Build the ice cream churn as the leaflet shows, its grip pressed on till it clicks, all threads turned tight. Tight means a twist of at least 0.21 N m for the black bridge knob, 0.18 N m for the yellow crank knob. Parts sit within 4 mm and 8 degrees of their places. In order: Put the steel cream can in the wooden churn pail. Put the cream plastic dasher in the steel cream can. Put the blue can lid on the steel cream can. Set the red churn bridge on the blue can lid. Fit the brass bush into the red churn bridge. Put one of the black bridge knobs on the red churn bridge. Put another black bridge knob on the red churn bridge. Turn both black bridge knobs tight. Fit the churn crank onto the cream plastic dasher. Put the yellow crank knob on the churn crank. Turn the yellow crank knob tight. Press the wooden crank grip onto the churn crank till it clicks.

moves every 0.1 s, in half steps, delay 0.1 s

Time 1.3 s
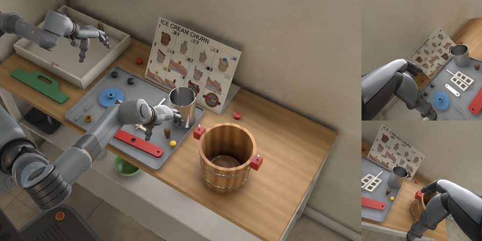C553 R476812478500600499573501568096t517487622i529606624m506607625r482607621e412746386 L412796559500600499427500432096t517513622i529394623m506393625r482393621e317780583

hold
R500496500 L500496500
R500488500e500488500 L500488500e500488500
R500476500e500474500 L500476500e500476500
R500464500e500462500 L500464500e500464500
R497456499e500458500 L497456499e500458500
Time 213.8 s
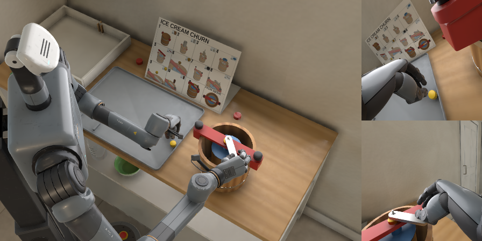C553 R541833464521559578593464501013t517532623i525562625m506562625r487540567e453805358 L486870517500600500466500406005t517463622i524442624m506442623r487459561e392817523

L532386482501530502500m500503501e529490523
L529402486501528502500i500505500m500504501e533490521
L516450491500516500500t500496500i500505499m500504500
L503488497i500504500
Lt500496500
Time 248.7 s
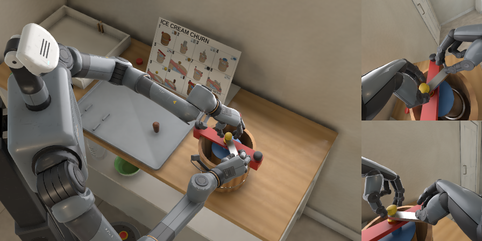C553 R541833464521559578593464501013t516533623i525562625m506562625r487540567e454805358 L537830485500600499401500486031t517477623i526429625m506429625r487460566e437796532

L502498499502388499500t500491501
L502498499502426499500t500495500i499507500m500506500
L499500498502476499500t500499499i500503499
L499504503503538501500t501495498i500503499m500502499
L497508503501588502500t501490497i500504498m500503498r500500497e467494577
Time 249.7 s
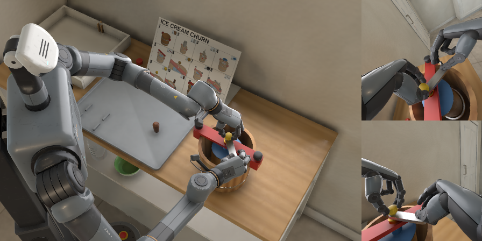C553 R541833464521559578593464501013t516533623i525562625m506562625r487540567e454805358 L537830484500600501404500528018t517470624i525436625m506435624r487460562e437794536

L500510504499606503500r500500497
Rt500500501 L498510505499606503500
L500510504500606504500
L499510503500606504500r500499498
L499510503500608504500
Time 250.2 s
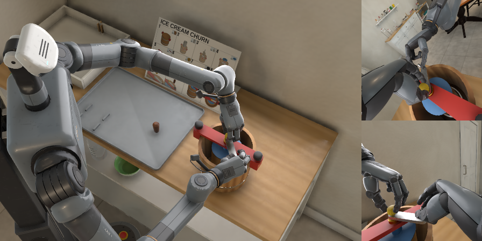C553 R541833464521559578593464501013t516532624i525562625m506562625r487540567e454805358 L537830485500600501470499596018t517470624i525436625m506435624r487460559e447780538

L499506503500592504500t500495498i500503499m500502499r500500499
Rt501500499 L498504501499554503500t500499500i500501500m500501500r500501501
L498502501499502503500t500501500i500499500m500499500
L498504501500446500500t500501500i500498500m500498500
L497504503502408499500t500502500i500497500m500497500
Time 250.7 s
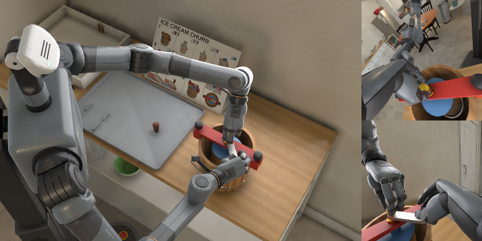C553 R541833464521559578593464501013t517532623i525562625m506562625r487540567e454805358 L537830484500600500513500599021t517472624i525435625m506434624r487460558e459773524

Rt499500500 L496502502499394498500t500502500i500497500m500497500
L498498496497394497500t500505500i500495500m500495500r500500503
L500498494498396496500i500495500m500496500r500500505
L501498493498398496500r500500506
L501498493498396496500i500499500m500501500r500500505
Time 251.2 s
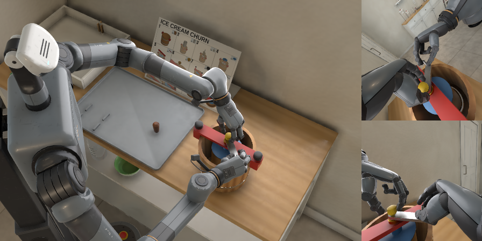C553 R541833464521559578593464501013t517532623i525562625m506562625r487540567e454805358 L537830485499600501426499568032t517476624i526429625m506428625r487460562e442783542

L500498496499392498500i500501500
L501498497499388498500r500500502
L504498498501384497500t500499500
L504496498501382497500t500495500i499505500m500505500
L502498499501382497500
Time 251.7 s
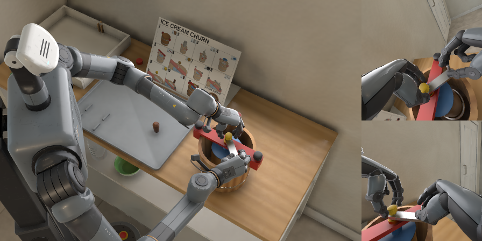C553 R541833464521559578593464501013t517532623i525562625m506562625r487540567e454805358 L537830485499600499404499472031t517477624i526429625m506430624r487460566e439795532

L500498500504414498500t500495500i499506500m500505500
L500498500504460498500t500496500i499506500m500505500
Lt500496500m500505500
Lt500498499i500501499m500501499
Lt501494498i500502499m500501499r500500499
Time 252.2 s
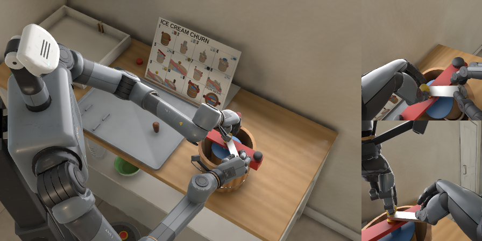C553 R541833464521559578593464501013t517532623i525562625m506562625r487540567e454805358 L537830485501600500430501429020t517472624i525437625m506436625r487460567e445798517

Lt501489497i500503499m500503498r500500497
L499500498501510502500i500504499
L499502498499552503500i500505499m500505499r500500497e482494551
L498502501499594503500m500505498r500500497
L495504504499612503500r500500497
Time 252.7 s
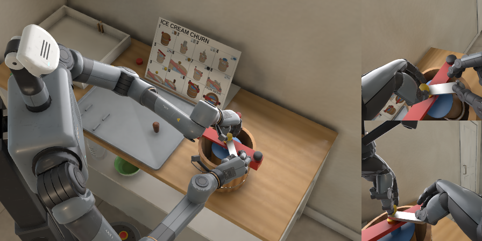C553 R541833464521559578593464501013t517532623i525562625m506562625r487540567e454805358 L537830484500600500414500449018t517471623i525437625m506436624r487460563e443798521

L497504503498616501500r500500497
L498506501498616501500t500490498r500500497
L498506501499614503500
L499506503499608503500r500499498
L500508504499602503500
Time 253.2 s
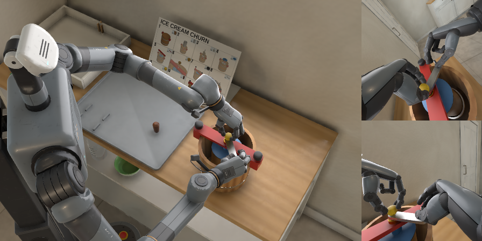C553 R541833464521559578593464501013t517532623i525562625m506562625r487540567e454805358 L537830484500600501414499550018t518470624i525437625m506436624r487460559e438789540

L500508504499602503500
L500508504499604503500r500499499
L499508503500608504500
L500506504502612504500m500504499r500499499
Rt500501501 L499506503499588503500t500496499i500502500m500502500
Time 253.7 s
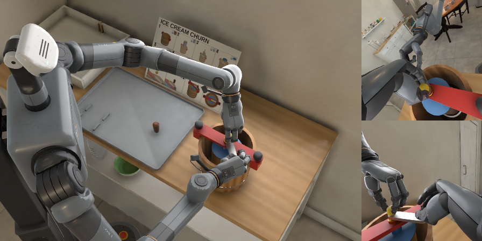C553 R541833464521559578593464501013t517532623i525562625m506562625r487540567e454805358 L537830485500600501493500600018t518470624i525437625m506436624r487458557e452777535

L498506501499546503500t500501500i500499500m500501500r500501501
Rt501501500 L498506501501490502500t500501500m500499500r500501501
L498506501500434500500t500502500i500498500m500498500
L497506503500402500500t500502500i500498500m500497500
L496502502499394498500t500503500i500497500m500497500
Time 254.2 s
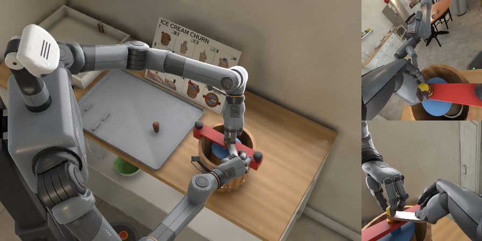C553 R541833464521559578593464501012t517533624i525562625m506562625r487540567e454805358 L537830484500600501491499600022t518473624i525435625m506434624r487459558e456775530

Rt499500500 L498498496498394496500t500504500i501494500m500495500r500501504e429546549
L501496493498396496500m500495500r500501506
L501496493498398496500m500497500
L502498495499396498500t499501500i500499500m500501500r500500505
L501498497499392498500i500501500m500502500
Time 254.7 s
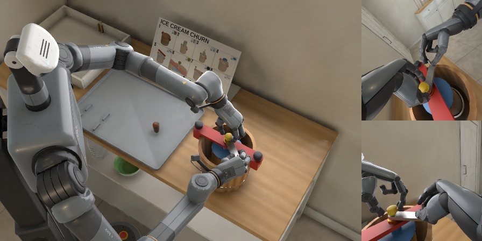C553 R541833464521559578593464501012t517533624i525562625m506562625r487540567e453805358 L537830485499600500413499549032t517477624i526428625m506428624r487460563e439786541

L501498497501386497500
L503498497501384497500t500497500i500503500m500501500r500500501
L504498498501382497500t500494500i499506500m500505500r500500501
L502498499503386497500
L500498500504422498500t500495500i499506500m500505500
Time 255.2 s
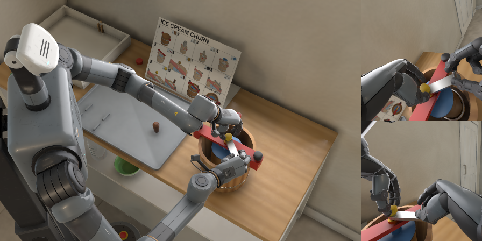C553 R541833464521559578593464501012t516533624i525562625m506562625r487540567e453805358 L537830485500600499415499448025t517474624i525433625m506432624r487460567e440798525

Lt500501500i500505500m500505500
L498500501501532502500t500499499i500502499m500500501
L498502501501584502500t501494499i500502499m500501500r500500499e471494575
L496502502501610502500t501489497i500503498m500502498r500500497
L496504502499616503500t501488497i500504499m500504497
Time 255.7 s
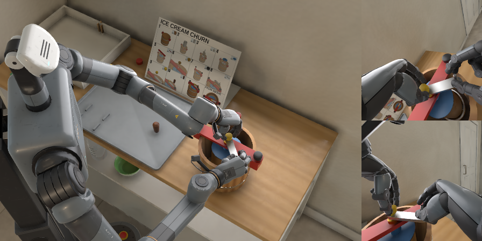C553 R541833464521559578593464501013t516533624i525562625m506562625r487540567e453805358 L537830484500600500408500462020t517472624i525436625m506435625r487460566e441798524

L498504501499616503500i500505499r500500497
L498504501499616503500t500491498i500506499m500505498r500500497
L498504501498612501500r500500497
L500504504498608501500r500500497
L500506504499606503500
